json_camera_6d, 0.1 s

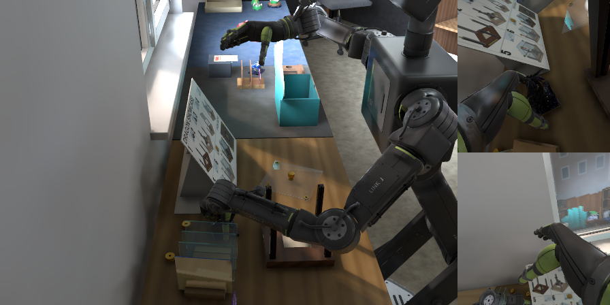R 39 -273 1297, -49 80 -34, -87 -48 13, 96, tips 15 -12 123, 21 106 124, 4 106 125, -13 107 122, -28 104 102. L -22 209 1385, 2 83 56, 26 53 -80, 93, tips 15 9 124, 23 -97 127, 6 -102 126, -10 -40 66, -21 -39 60. Camera 1754, -2 -84 -54
{"right": {"position": [0.039, -0.273, 1.297], "rotation": [0.063, -0.359, -0.931, -0.869, -0.479, 0.126], "gripper": 0.096, "thumb": [0.015, -0.012, 0.123], "index": [0.021, 0.106, 0.124], "middle": [0.004, 0.106, 0.125], "ring": [-0.013, 0.107, 0.122], "little": [-0.028, 0.104, 0.102]}, "left": {"position": [-0.022, 0.209, 1.385], "rotation": [0.964, -0.165, 0.208, 0.265, 0.533, -0.803], "gripper": 0.093, "thumb": [0.015, 0.009, 0.124], "index": [0.023, -0.097, 0.127], "middle": [0.006, -0.102, 0.126], "ring": [-0.010, -0.040, 0.066], "little": [-0.021, -0.039, 0.060]}}

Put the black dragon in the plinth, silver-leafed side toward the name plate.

{"right": {"position": [0.039, -0.273, 1.297], "rotation": [0.064, -0.359, -0.931, -0.869, -0.480, 0.125], "gripper": 0.096, "thumb": [0.015, -0.012, 0.123], "index": [0.021, 0.106, 0.124], "middle": [0.004, 0.106, 0.125], "ring": [-0.013, 0.107, 0.122], "little": [-0.028, 0.104, 0.102]}, "left": {"position": [-0.022, 0.213, 1.388], "rotation": [0.966, -0.160, 0.203, 0.258, 0.533, -0.806], "gripper": 0.094, "thumb": [0.015, 0.009, 0.124], "index": [0.023, -0.102, 0.125], "middle": [0.007, -0.102, 0.126], "ring": [-0.010, -0.040, 0.066], "little": [-0.021, -0.039, 0.060]}}
